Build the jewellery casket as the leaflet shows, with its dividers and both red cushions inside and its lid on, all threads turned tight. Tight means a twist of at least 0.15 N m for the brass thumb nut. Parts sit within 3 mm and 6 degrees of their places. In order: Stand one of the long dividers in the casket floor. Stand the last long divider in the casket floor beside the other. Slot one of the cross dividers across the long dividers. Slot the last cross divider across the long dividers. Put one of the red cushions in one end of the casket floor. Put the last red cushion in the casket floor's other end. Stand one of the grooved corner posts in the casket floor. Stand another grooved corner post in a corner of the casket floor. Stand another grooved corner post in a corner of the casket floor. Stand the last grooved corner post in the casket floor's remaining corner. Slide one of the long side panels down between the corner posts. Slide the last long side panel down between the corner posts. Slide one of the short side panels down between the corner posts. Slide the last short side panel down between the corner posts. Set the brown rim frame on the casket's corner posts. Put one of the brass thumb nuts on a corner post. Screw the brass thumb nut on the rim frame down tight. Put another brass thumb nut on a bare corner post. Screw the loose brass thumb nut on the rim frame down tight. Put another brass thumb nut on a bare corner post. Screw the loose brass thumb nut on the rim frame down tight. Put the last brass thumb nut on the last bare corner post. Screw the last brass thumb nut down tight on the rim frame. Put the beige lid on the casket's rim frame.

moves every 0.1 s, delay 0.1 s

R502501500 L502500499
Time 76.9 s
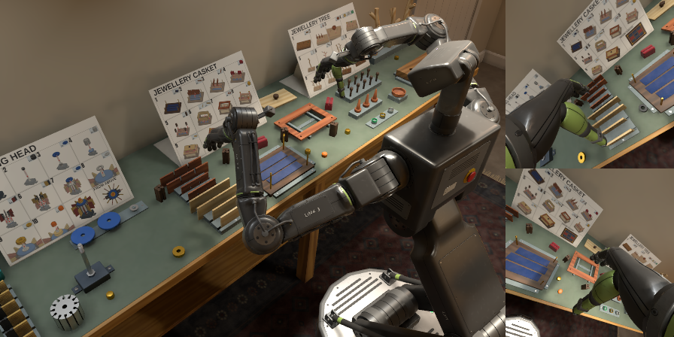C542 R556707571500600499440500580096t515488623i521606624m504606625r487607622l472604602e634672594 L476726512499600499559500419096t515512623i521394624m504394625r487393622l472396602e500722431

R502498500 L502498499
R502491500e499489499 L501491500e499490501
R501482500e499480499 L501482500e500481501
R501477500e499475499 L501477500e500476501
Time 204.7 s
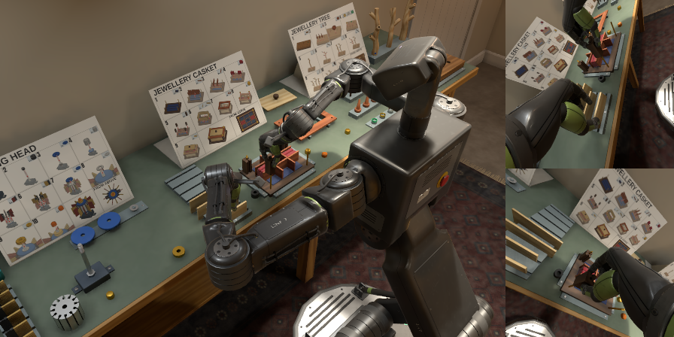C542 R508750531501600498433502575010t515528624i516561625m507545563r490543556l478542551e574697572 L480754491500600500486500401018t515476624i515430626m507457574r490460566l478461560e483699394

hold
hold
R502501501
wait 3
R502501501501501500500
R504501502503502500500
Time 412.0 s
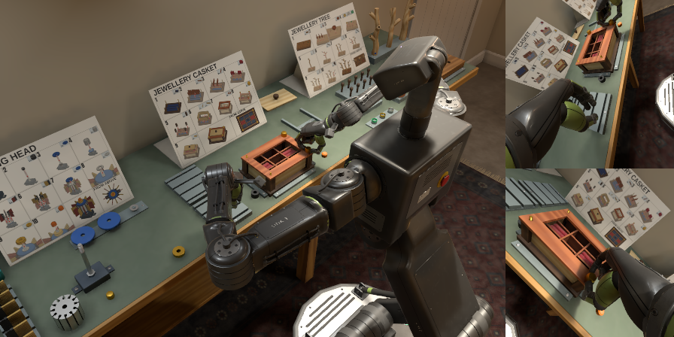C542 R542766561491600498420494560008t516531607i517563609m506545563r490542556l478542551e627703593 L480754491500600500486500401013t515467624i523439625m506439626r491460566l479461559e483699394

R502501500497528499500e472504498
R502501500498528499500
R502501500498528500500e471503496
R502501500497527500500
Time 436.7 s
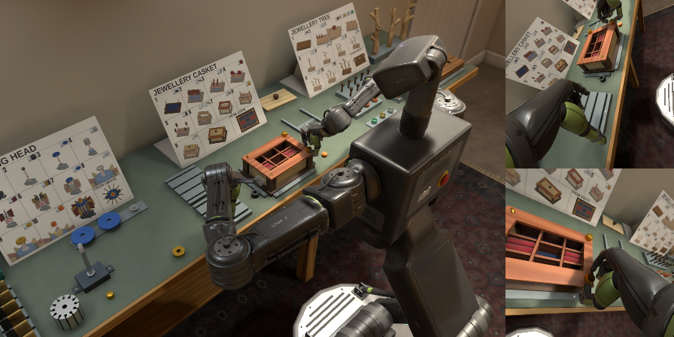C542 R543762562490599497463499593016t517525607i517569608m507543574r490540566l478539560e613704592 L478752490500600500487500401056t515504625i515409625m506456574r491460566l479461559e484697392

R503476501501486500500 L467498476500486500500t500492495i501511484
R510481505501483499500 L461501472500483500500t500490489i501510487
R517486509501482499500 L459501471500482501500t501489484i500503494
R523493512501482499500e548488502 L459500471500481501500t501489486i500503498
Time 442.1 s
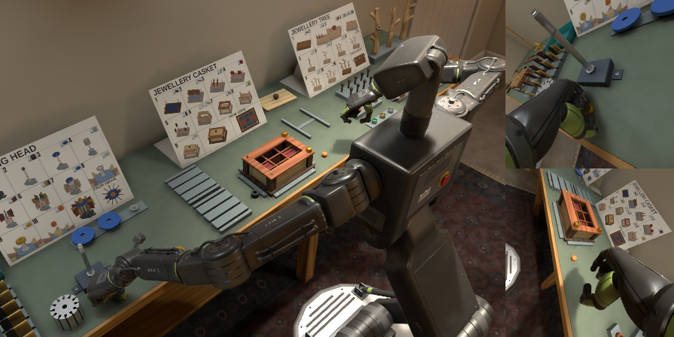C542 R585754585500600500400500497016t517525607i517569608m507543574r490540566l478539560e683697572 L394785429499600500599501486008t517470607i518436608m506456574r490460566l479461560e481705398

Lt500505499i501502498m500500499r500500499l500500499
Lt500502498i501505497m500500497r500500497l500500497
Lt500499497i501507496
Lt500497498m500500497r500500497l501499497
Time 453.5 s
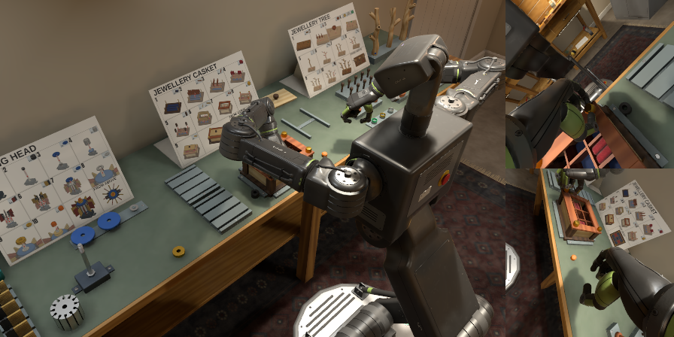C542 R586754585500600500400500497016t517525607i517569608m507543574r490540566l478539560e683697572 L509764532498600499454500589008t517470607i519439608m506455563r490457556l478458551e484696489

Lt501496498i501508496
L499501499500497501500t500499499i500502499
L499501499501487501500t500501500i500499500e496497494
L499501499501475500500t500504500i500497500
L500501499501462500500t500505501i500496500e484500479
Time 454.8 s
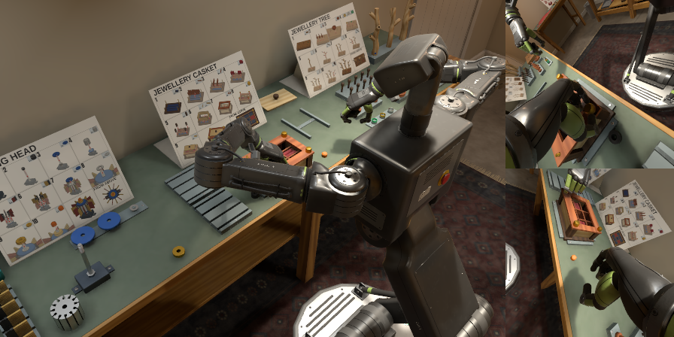C542 R585754585500600500400500497016t517525607i517569608m507543574r490540566l478539560e683697572 L507765533497600499413497452014t517473607i518433608m506457573r490459564l478460557e470689455

L501500498502469499500r500500502
L500501498501473500500r500500501l500500501e506467501
L500501499500474500500
L501500499500478500500e511465511
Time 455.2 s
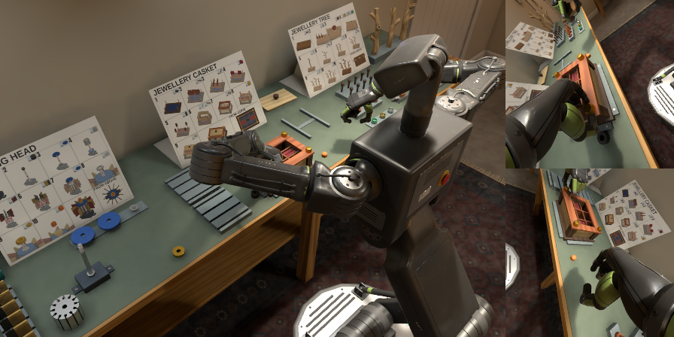C542 R585754585500600500400500497016t517525607i517569608m507543574r490540566l478539560e683697572 L507765532497600499445498417013t517473607i517433608m506457574r490460566l478460558e472676455

L502500497500482499500l501501501e506482503
L501501497500484499500e498502494
L500501498500484500500
L500501499501483500500e490527484
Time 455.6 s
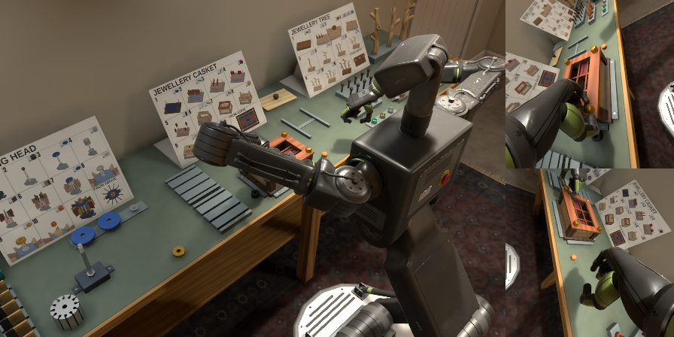C542 R586754585500600500400500497016t517525607i517569608m507543574r490540566l478539560e683697572 L508765532498600499469498405013t517473607i517433608m506457574r490460566l479461559e472676454

L500501499501481500500e491531485
L500501498500471501500e493539490
L500501498500459501500
L499501499501451501500
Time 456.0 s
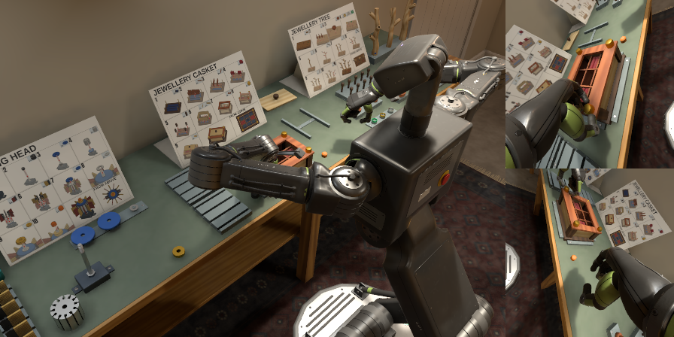C542 R585754585500600500400500497016t517525607i517569608m507543574r490540566l478539560e683697572 L508765532498600499507499400013t517473607i517433608m506457574r490460566l479461559e469691450

L500500499501448501500e506513537
L501501499501448501500
L501502499501448501500e515507550
L501503498500448501500e519506550
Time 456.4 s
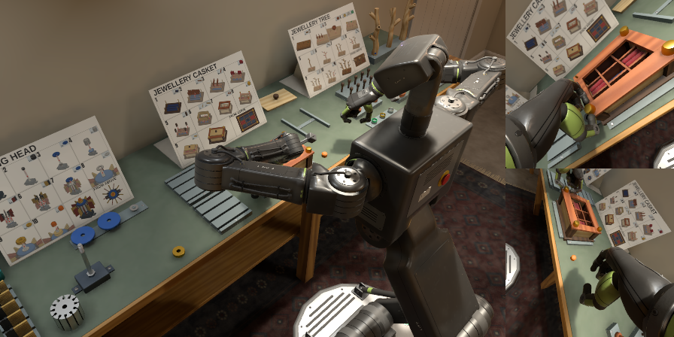C542 R585754585500600500400500497016t517525607i517569608m507543574r490540566l478539560e683697572 L507765532498600500580501440013t517473607i517433608m506457574r490460566l479461559e473698467

L501501498499449501500e522501547
Re501497500 L502501497499456500500e521488539
L501501498500466501500e519477531
L500501498499480501500e513482519
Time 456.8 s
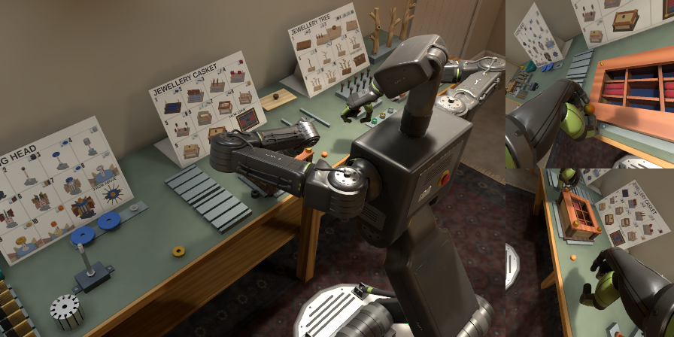C542 R586754585500600500400500497016t517525607i517569608m507543574r490540566l478539560e683697572 L508765531498600500600502495013t517473607i517433608m506457574r490460566l479461559e481694484

L500500498499492500500
hold
hold
hold
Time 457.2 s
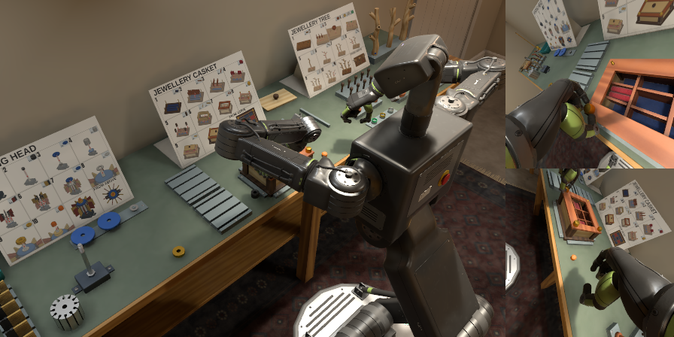C542 R586754585500600500400500497016t517525607i517569608m507543574r490540566l478539560e683697572 L508764531498600499600502508013t517473607i517433608m506457574r490460566l479461559e482693485

hold
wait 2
L500500500501501500500t500496500i500504500
L500498501501503500500t501495500i501505500
L500498500500513500500i501505500
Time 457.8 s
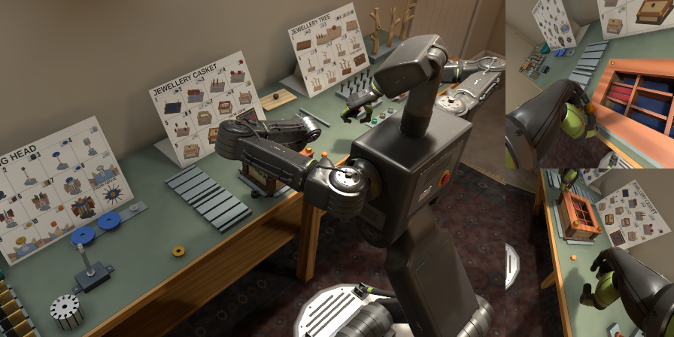C542 R586754585500600500400500497016t517525607i517569608m507543574r490540566l478539560e683697572 L508764532498600500600502505009t517471607i518436608m506457574r490460566l479461559e482692485

L500500500499524500500t500501500
L499501499500536500500t500499499i501504498r500500499e488483479
L500500499500545499500t500495497i501507496m500500497r500500497l500500498
L501500498499550499500t500492496i501507495l501500497
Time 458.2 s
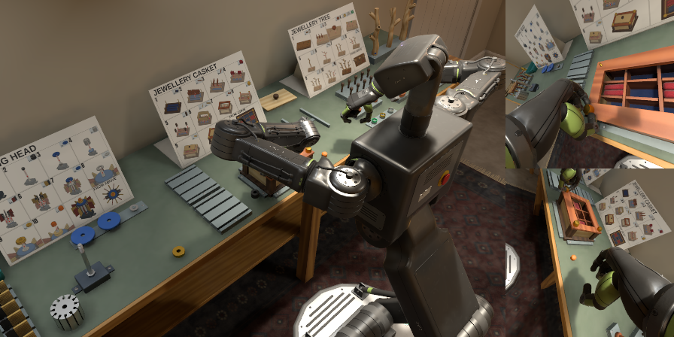C542 R586754585500600500400500497016t517525607i517569608m507543574r490540566l478539560e683696572 L508764532498600500594502465008t518471607i518438608m506457574r490460566l479461559e477687477

L500501498500551500500t500492496i501508496m500500497r500500497e483486456
L500500498500551500500m500500497r500500497l501499497
L500500498500551499500t500491496i502510496m500500497r500500497e490485457
L500500498500551499500m500500497r500500497l500500498
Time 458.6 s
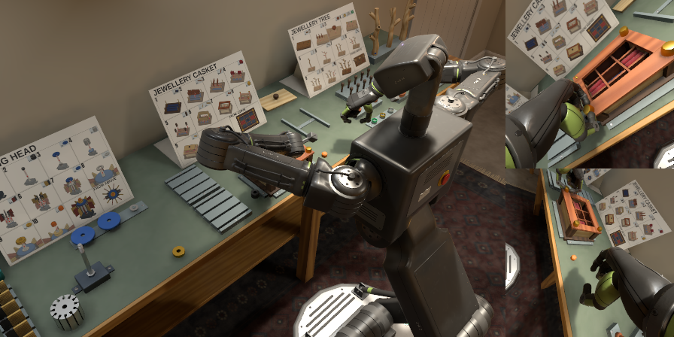C542 R586754585500600500400500497016t517525607i517569608m507543574r490540566l478539560e683697572 L508764532497600499544500410007t518469606i518438608m506457569r490460562l479460556e471682459

L500501498500548499500m500500497r500500497l500500498
L500500498500534499500
L499500499500519499500m500500497r500499497l500499498e507476503
L499500499500512500500
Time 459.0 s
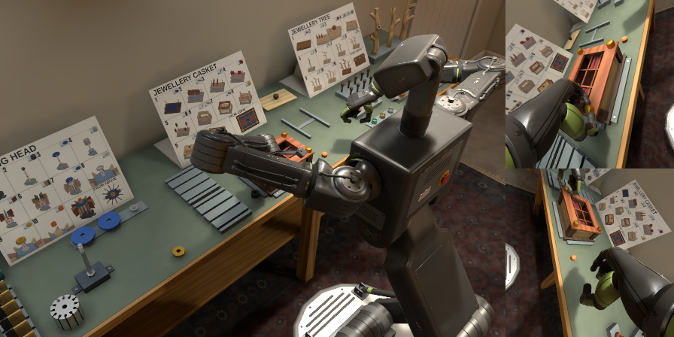C542 R585754585500600500400500497016t517525607i517569608m507543574r490540566l478539560e683697572 L508764532498600499486499401007t518469606i518438608m506457566r490460559l479460553e473673455

L499500499500511500500t500493497i501509496m500499498l500499498
L500501498500511499500t500494497i501508496m500499498r499499499
L499501498500511500500t499493497i501509496l500499499e512479512
L499500499500511500500t500492496i502510495m500499499r499499499e508487508
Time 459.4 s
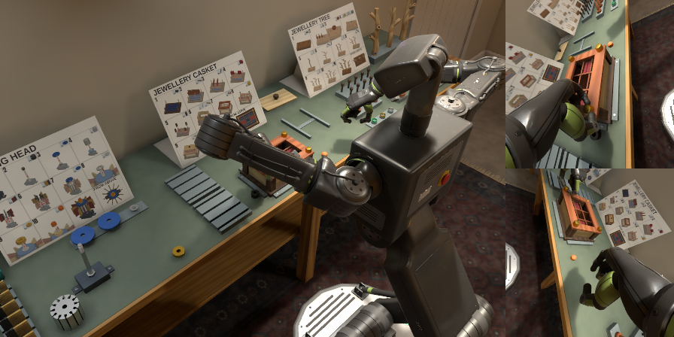C542 R586754585500600500400500497016t517525607i517569608m507543574r490540566l478539560e683697572 L508764532498600499467499406007t518469607i518438608m506456563r490458557l478459551e476666459

L498500500500510501500t500491496r500498499e502496502
L499501500500511501500e493512493
L501501500500517500500t499492496
L501501499500523499500t499491495
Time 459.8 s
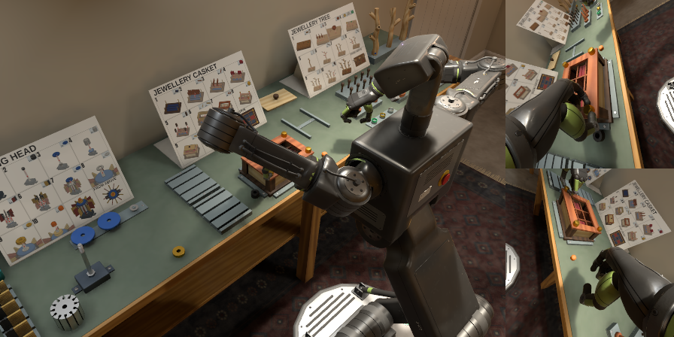C542 R586754585500600500400500497016t517525607i517569608m507543574r490540566l478539560e683697572 L508764532496600499453498412008t519470607i518438608m506455563r490457556l478458551e473673456

L500501499500526499500e485552482
L500501499499530500500e492547494
Re500501500 L500501499499538500500e498542508
L500501499499546500500
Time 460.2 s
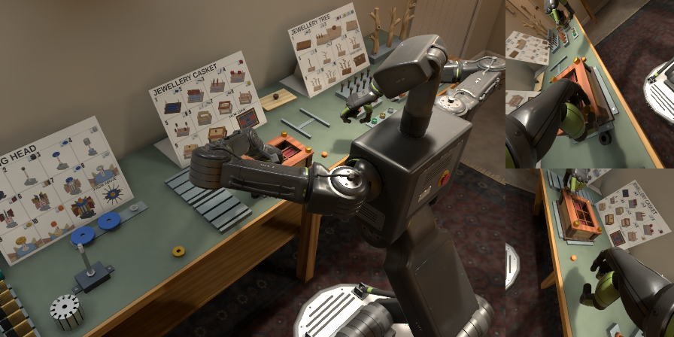C542 R585754585500600500400500497016t517525607i517569608m507543574r490540566l478539560e683697572 L508764532497600499421497439008t518469607i518438608m506455563r490457556l478458551e469693453

L500501499499550499500
L501501500499551499500e512509541
L501501500499552500500
L501501500499549500500
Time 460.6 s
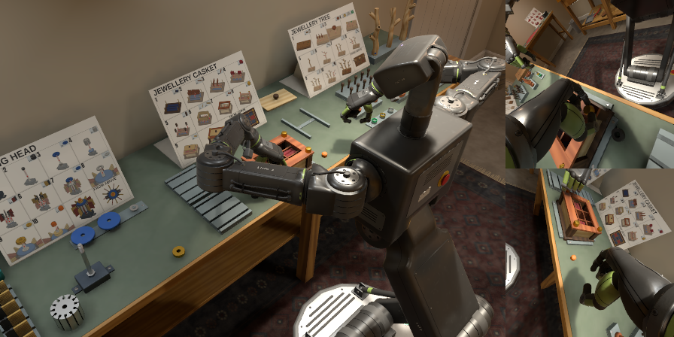C542 R585754585500600500400500497016t517525607i517569608m507543574r490540566l478539560e683697572 L508764532498600500400498508008t519469607i518438608m506455563r490457556l478458551e473699469

L501501499499540501500e516500535
L501501499499528501500
L501501499499515501500
hold
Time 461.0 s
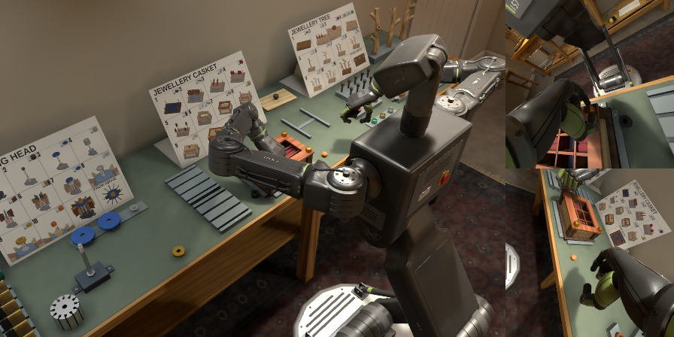C542 R586754585500600500400500497016t517525607i517569608m507543574r490540566l478539560e683697572 L508764532498600500417499556008t519469607i518438608m506455563r490457556l478458551e478700479

hold
L501501499500499501500t499494497i501507497
L501501499500496501500t500499499i500502499
L501501499500486501500t500502500i500498500e495496491
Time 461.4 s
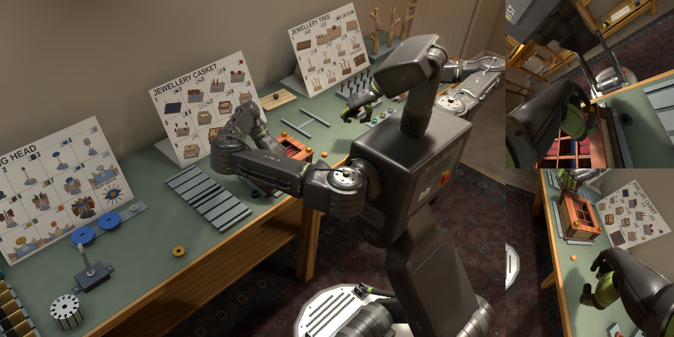C542 R585754585500600500400500497016t517525607i517569608m507543574r490540566l478539560e683697572 L508764532498600500417498556008t519469607i518438608m506455563r490457556l478458551e478700479

L501501499500474500500t500504502i500496500
L500501499501460500500t500504500i500496500
L499501498501449501500e482494457
L498500498501445501500t500501499
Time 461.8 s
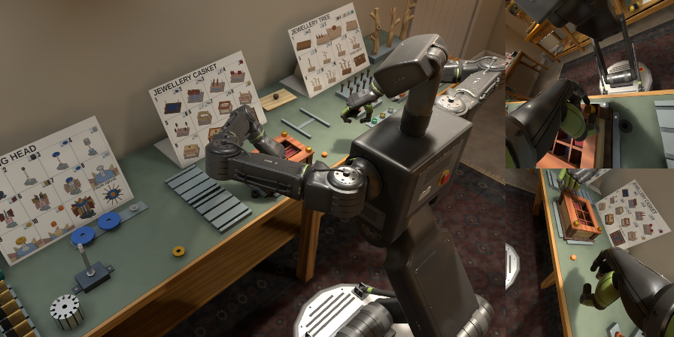C542 R586754586500600500400500497016t517525607i517569608m507543574r490540566l478539560e683697572 L508764532498600500401498514014t519474607i518434608m506455563r490457556l478458551e472699467

L499500498501445500500t499499500i499499500m500501505r500502504l500502504e488488456
L500500499502451499500t499499500m500502507r500501503l500501503
L500500499502457500500m500501508r500502507l501502506e496476474
L500501499501462500500m500500506r500501504
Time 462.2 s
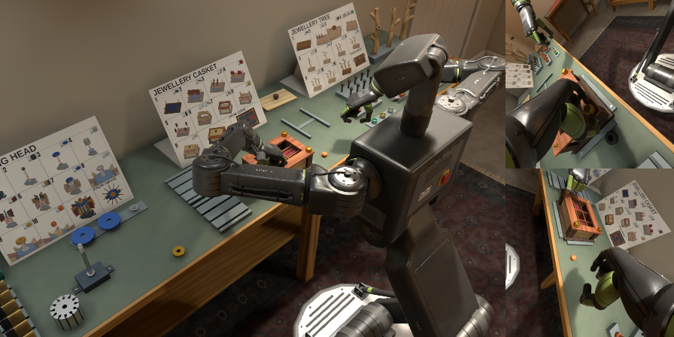C542 R585754585500600500400500497016t517525607i517569608m507543574r490540566l478539560e683697572 L508764532497600499424497435013t518473607i517433608m506457569r490458560l478460555e469692452

L501500499501468500500m500500504r500500504l500500503e502468493
L501500498501472500500m500500503r500500502l500500502e503475498
L501501498500474500500r500500502l500500502e501489497
L501501498500475499500
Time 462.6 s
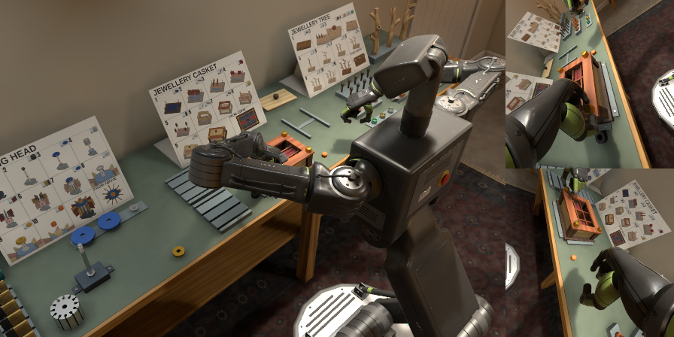C542 R586754585500600500400500497016t517525607i517569608m507543574r490540566l478539560e683697572 L508764532497600499455498411013t518473607i517433608m506457574r490459564l478461558e470683450

L501501498501473500500r500500501
L500501498501469501500r500501501
L500501500501466500500
L499501500501461500500e501517513
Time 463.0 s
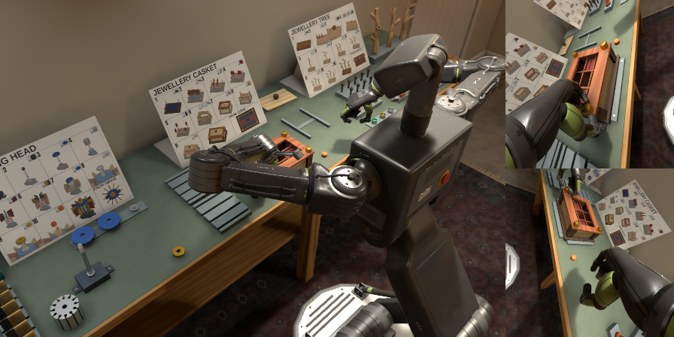C542 R585754585500600500400500497016t517525607i517569608m507543574r490540566l478539560e683697572 L508764532498600499496499400013t518473607i517433608m506457574r490460565l478461559e469690449

L500501500501453501500
L500501500501447501500e509513543
L500501500501444500500
L500501499500444500500e518512552
